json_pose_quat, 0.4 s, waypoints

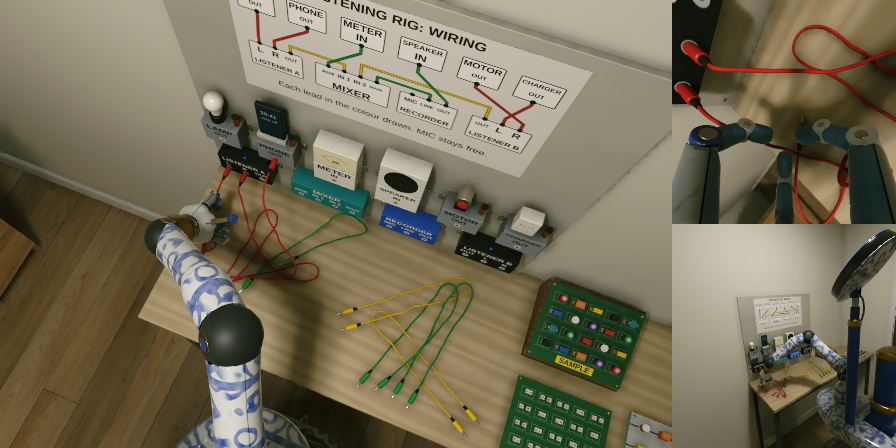R 573 345 56, 56 2 -83, -83 0 -56, 27, tips 0 -22 133, 18 11 132, -18 11 133. Base. Camera 199 -103 1282, 35 13 -93, 38 -92 1
{"arm": {"position": [0.573, 0.345, 0.056], "rotation": [0.213, -0.677, 0.675, -0.201], "gripper": 0.027, "thumb": [0.000, -0.022, 0.133], "index": [0.018, 0.011, 0.132], "middle": [-0.018, 0.011, 0.133]}, "base": [0.000, 0.000, 0.000]}

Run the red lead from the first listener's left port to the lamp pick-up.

{"arm": {"position": [0.564, 0.352, 0.058], "rotation": [0.199, -0.630, 0.720, -0.215], "gripper": 0.028}, "base": [0.000, 0.000, -0.001]}
